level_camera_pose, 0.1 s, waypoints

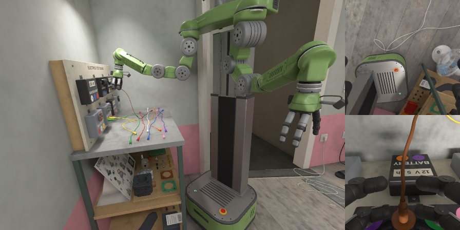R -431 119 1180, -24 97 -4, 15 0 -99, 29, tips 19 -23 131, 18 22 131, -18 21 131, -18 -21 131. L 421 247 491, 0 100 0, -86 0 -51, 126, tips 18 74 147, 18 -74 147, -18 -74 147, -18 74 147. Base. Camera 1199, -2 28 96, 100 7 0
R392530545476597496515500401029t500500500i500500500m500500500r500500500 L605562373500600500414500449126t500500500i500500500m500500500r500500500 B500500500

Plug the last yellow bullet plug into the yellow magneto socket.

R402525547476597497516500401026t500502499i500499500m500501500 L605562373500600500414500450126
